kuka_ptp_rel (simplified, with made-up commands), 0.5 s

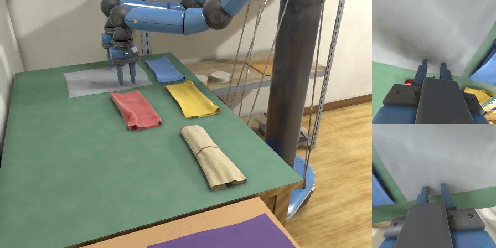R joints 4 19 83 0 -100 -94, 552 -247 822, 2 0 -100, 100 0 2, 33. L joints -31 32 61 -1 -93 -59, 552 -59 822, 2 1 -100, -100 0 -2, 33. Torso joints 687. Base. Camera 763 1102 1312, -30 -81 -50, -93 36 -2

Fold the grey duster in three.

R: PTP_REL {A1 -0.04, A2 1.05, A3 -3.60, A4 -0.05, A5 1.94, A6 0.07}
R: GRIP(29.8)
L: PTP_REL {A1 0.31, A2 1.62, A3 -4.87, A4 0.21, A5 2.84, A6 -0.30}
L: GRIP(30.5)
